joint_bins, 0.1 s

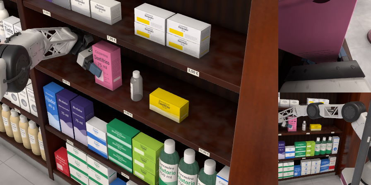R joints -43 49 44 23 -56 104 -53, 917 629 62, 21 -90 -38, -97 -22 0, 56. Camera 120 -687 1036, 48 66 -58, 80 -60 -2

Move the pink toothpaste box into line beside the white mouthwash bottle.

128 128 128 128 128 128 128 254
